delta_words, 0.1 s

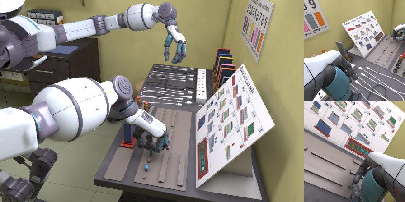R 21 555 614, 1 100 0, 95 -1 -31, 0, tips 24 45 133, 27 69 136, 9 54 81. L 116 408 1155, -21 95 -22, -73 -1 68, 30, tips 21 -32 153, 30 -83 155, 6 -83 154. Base. Camera 578, 2 50 87, 100 -4 0

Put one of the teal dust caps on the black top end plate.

R left 1 up 19 open 1t501504498i501495498m499501499 L right 0 close 1t500499500i500500500m500500501 B500500500
